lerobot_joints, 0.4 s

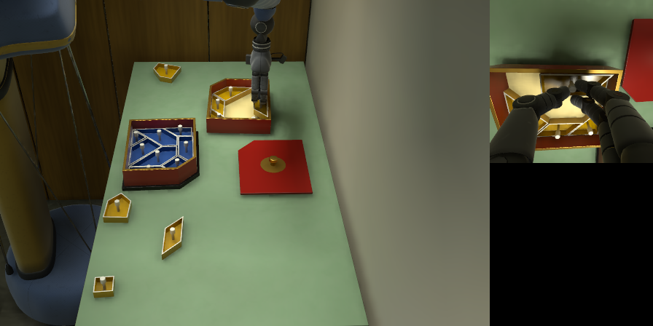R joints 86 26 -114 94 -69 -6 -96, 744 -120 892, -2 -7 -100, -27 -96 7, 3, tips 0 -14 176, 15 15 179, -15 9 177. Torso joints 882. Base. Camera 291 -1763 1955, 19 76 -62, 97 -23 2
{"j1.pos": 85.9, "j2.pos": 25.5, "j3.pos": -113.6, "j4.pos": 93.7, "j5.pos": -68.9, "j6.pos": -5.9, "j7.pos": -96.2, "grip.pos": 2, "thumb_x.pos": 0.0, "thumb_y.pos": -13.5, "thumb_z.pos": 176.4, "index_x.pos": 15.2, "index_y.pos": 15.1, "index_z.pos": 179.0, "middle_x.pos": -15.2, "middle_y.pos": 9.0, "middle_z.pos": 177.4, "t1.pos": 882.3, "forward.pos": 0.0, "left.pos": 0.0, "turn_left.pos": 0.0}

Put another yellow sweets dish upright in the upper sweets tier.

{"j1.pos": 84.3, "j2.pos": 25.3, "j3.pos": -114.2, "j4.pos": 92.3, "j5.pos": -67.3, "j6.pos": -7.2, "j7.pos": -97.3, "grip.pos": 0, "thumb_x.pos": 0.0, "thumb_y.pos": -10.6, "thumb_z.pos": 175.3, "index_x.pos": 15.2, "index_y.pos": 9.5, "index_z.pos": 177.0, "middle_x.pos": -15.2, "middle_y.pos": 8.2, "middle_z.pos": 178.2, "t1.pos": 882.5, "forward.pos": 0.0, "left.pos": -0.1, "turn_left.pos": 0.0}
